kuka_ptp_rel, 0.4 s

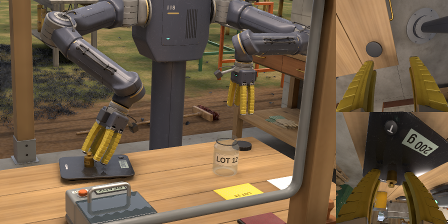R joints 88 56 -112 87 -147 97 -86, 612 -567 45, 6 -50 -87, 99 12 0, 59. L joints 80 19 -85 102 -136 114 127, 540 13 118, 0 0 -100, -99 13 0, 84. Camera 2133 -1119 693, -85 45 -29, 45 89 4

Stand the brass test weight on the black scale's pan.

R: PTP_REL {A1 8.47, A2 1.66, A3 -1.80, A4 8.12, A5 -0.21, A6 9.24, A7 -1.99}
R: GRIP(58.2)
L: GRIP(83.8)
